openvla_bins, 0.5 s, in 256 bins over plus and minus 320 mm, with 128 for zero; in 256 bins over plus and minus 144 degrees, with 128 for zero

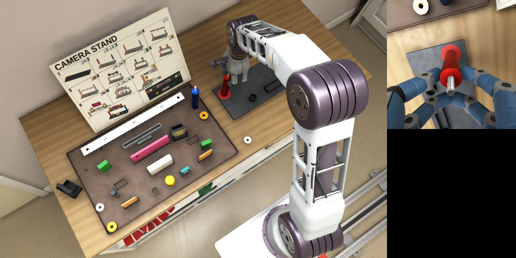R 136 -184 1092, 0 34 94, -34 -89 32, 21, tips 17 -19 147, 18 18 147, -18 5 142, -18 -7 143. Camera 1097, 0 -34 -94

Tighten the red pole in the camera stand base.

126 134 126 128 147 180 13 128 128 128 128 128 128 128 128 128 128 128 128
